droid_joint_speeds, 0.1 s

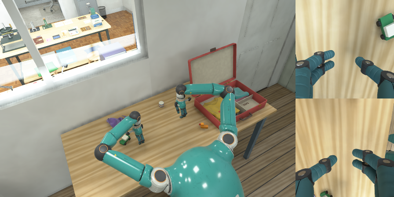R joints 131 72 -82 106 -67 94 64, 470 -174 226, 0 0 -100, -100 1 0, 29, tips 0 -24 145, 12 23 147, -12 22 146. L joints 126 72 -86 111 -72 87 65, 469 174 166, 1 0 -100, 100 0 1, 40, tips 0 29 146, 12 -28 147, -12 -28 147. Torso joints 396. Base. Camera -380 432 1334, 68 -29 -67, -46 -88 -9

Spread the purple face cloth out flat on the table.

[0.01, -0.02, 0.00, -0.01, 0.00, 0.00, 0.02, 0.77, 0.000, 0.000, 0.000, 0.000, 0.000, 0.000, 0.000, 0.000, 0.000, -0.01, 0.02, 0.00, 0.01, 0.00, -0.01, -0.02, 0.68, 0.000, 0.000, 0.000, 0.000, 0.000, 0.000, 0.000, 0.000, 0.000, 0.000, -0.002, 0.113, -0.23]
